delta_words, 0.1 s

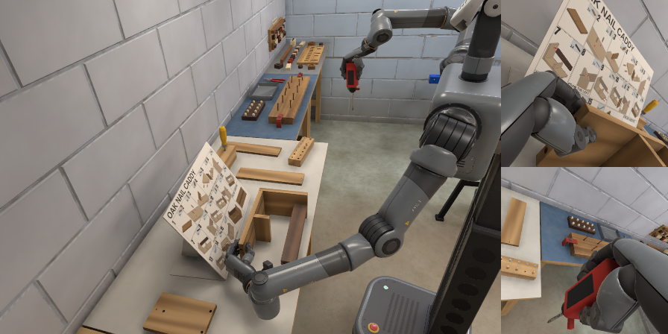R 384 520 1379, 1 100 0, -63 0 78, 33, tips 2 23 121, 26 69 124, 6 76 126, -15 75 121. L -92 804 734, 18 17 97, 98 8 -20, 9, tips 16 -33 123, 25 -59 125, 6 -58 124, -13 -57 122. Base. Camera 892, -5 57 82, 100 8 0

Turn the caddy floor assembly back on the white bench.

R up 1 tipaway 0 close 15t515549477i498480493m500477493r501493499 L right 0 tipaway 0 close 9t508452469i498529485m500515492r501509496 B500500500
